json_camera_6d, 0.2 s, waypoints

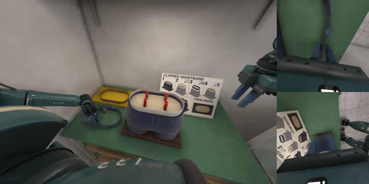R 388 33 355, -1 77 63, -21 62 -76, 32. L -285 210 626, -1 77 64, -22 62 -75, 20. Base. Head 25 40. Camera 610, 0 -77 -64
{"right": {"position": [0.388, 0.033, 0.355], "rotation": [0.977, 0.143, -0.160, -0.214, 0.618, -0.756], "gripper": 0.032}, "left": {"position": [-0.285, 0.210, 0.626], "rotation": [0.975, 0.150, -0.163, -0.221, 0.619, -0.753], "gripper": 0.020}, "base": [0.000, 0.000, 0.000], "head": [0.436, 0.699]}

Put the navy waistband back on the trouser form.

{"right": {"position": [0.388, 0.032, 0.355], "rotation": [0.977, 0.147, -0.156, -0.214, 0.620, -0.754], "gripper": 0.032}, "left": {"position": [-0.285, 0.211, 0.627], "rotation": [0.975, 0.147, -0.164, -0.220, 0.627, -0.747], "gripper": 0.000}, "base": [0.000, 0.000, 0.000], "head": [0.433, 0.699]}
